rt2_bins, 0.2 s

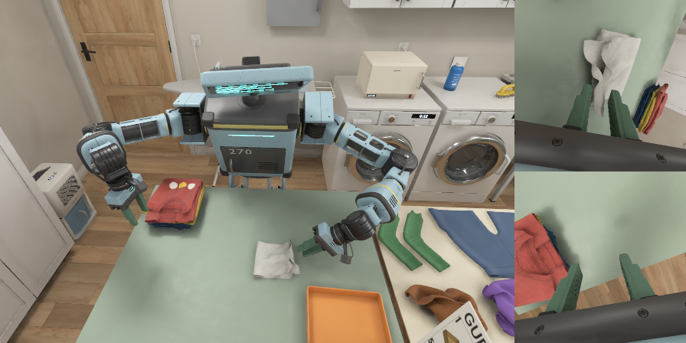R 491 -323 210, 3 14 -99, 98 -18 1, 49. L 477 196 52, 4 -78 -63, -2 -63 78, 22. Base. Camera 1082 93 869, -78 -6 -62, -7 100 -1

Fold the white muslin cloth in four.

0 128 128 128 128 128 128 142 128 129 129 131 128 128 203 128 128 128
